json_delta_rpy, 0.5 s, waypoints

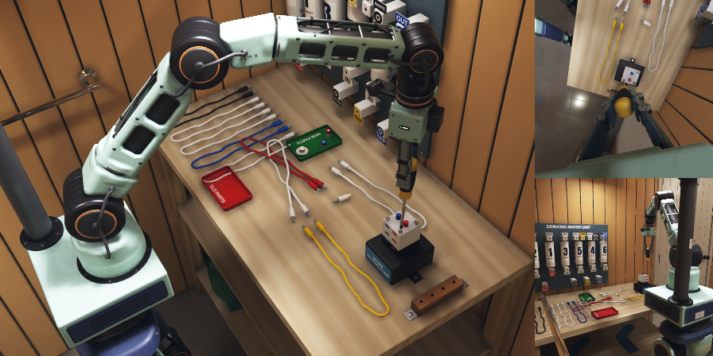R 576 -222 1166, 0 1 -100, 84 54 1, 28. Base. Camera -28 -877 2037, 30 64 -70, 86 -50 -9

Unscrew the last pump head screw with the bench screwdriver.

{"arm": {"position": {"x": -0.6, "y": 0.6, "z": -0.5}, "rotation": {"roll": -0.4, "pitch": 0.3, "yaw": -62.2}, "grip": 0.00}, "base": {"forward": -0.1, "left": 0.0, "turn_left": 0.0}}
